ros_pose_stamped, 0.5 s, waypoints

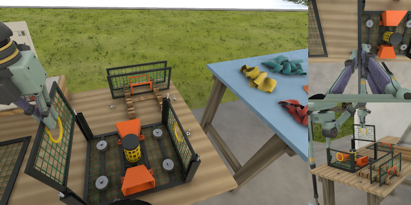R 524 100 295, 6 0 -100, -16 -99 -1, 5. Base. Head -24 44. Camera 231 -33 550, 66 -29 -69, -41 -91 0
pose: {position: {x: 0.5239, y: 0.0998, z: 0.2950}, orientation: {x: -0.996, y: 0.082, z: -0.031, w: 0.001}}
gripper: {position: 0.0049}
base: {forward: 0.0000, left: 0.0000, turn_left: 0.000}
head: {pan: -0.420, tilt: 0.766}

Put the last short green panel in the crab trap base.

pose: {position: {x: 0.5276, y: 0.0997, z: 0.2869}, orientation: {x: -0.997, y: 0.082, z: -0.003, w: 0.002}}
gripper: {position: 0.0000}
base: {forward: 0.0001, left: 0.0002, turn_left: 0.000}
head: {pan: -0.422, tilt: 0.766}
